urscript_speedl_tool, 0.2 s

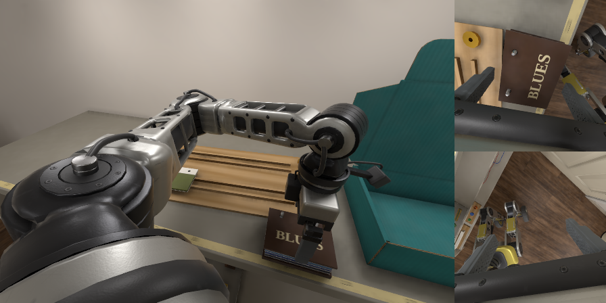R 350 64 -237, 0 100 0, 55 0 -84, 110. L 145 326 223, 0 100 0, -29 0 -96, 110. Base. Head 57 34. Camera 393, 0 56 83, 100 0 0

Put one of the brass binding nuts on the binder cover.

speedl(in_tool([0.000, 0.000, 0.000, 0.00, 0.00, 0.00]), a=5) # right
rq_move(0) # right
speedl(in_tool([-0.010, -0.074, -0.114, 0.00, 0.00, -0.23]), a=5) # left
rq_move(90) # left
set_base([0.000, 0.000, 0.00])
set_head([0.00, 0.00])
